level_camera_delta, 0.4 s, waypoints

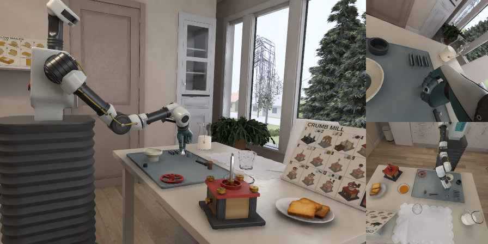R 3 323 1398, 0 100 0, 20 0 98, 11, tips 15 32 124, 23 57 125, 6 60 126, -10 40 62, -21 40 56. Base. Camera 1143, 0 12 99, 100 -3 0

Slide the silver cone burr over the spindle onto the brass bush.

R501498498500500500489t501516495i499492497m500489496r500501495l500501496 B500501500
